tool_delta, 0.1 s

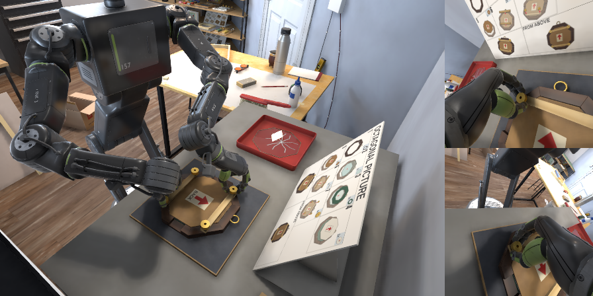R -144 579 469, 0 100 0, -18 0 98, 17, tips 15 30 124, 24 61 125, 7 62 125, -10 40 63, -21 39 57. L 53 578 512, 0 100 0, -98 0 -19, 17, tips 15 -31 125, 24 -62 126, 6 -63 125, -10 -40 63, -21 -39 57. Base. Camera 632, 2 64 77, 100 -4 0

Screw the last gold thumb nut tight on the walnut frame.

R499500500500500538485t501511497i499494498m499493497r500500498l500500498 L500499500500500536485t501487497i498509497m500506497r500500498l501499497 B500500500
